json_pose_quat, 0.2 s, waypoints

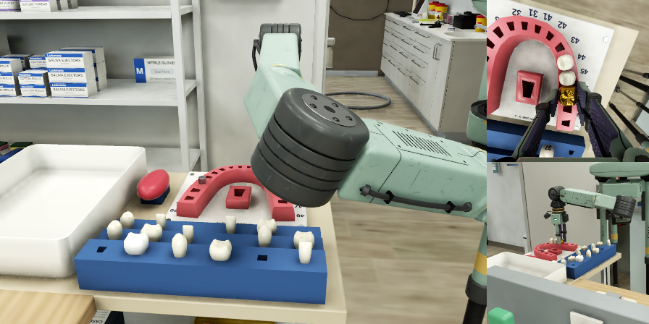R 499 -256 52, 0 0 -100, -100 4 0, 29. Base. Camera 684 502 402, -14 -91 -38, -99 16 -1
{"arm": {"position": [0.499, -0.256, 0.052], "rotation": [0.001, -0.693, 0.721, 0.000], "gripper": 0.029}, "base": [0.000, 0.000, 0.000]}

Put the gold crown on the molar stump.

{"arm": {"position": [0.499, -0.256, 0.050], "rotation": [0.000, -0.696, 0.718, 0.001], "gripper": 0.021}}
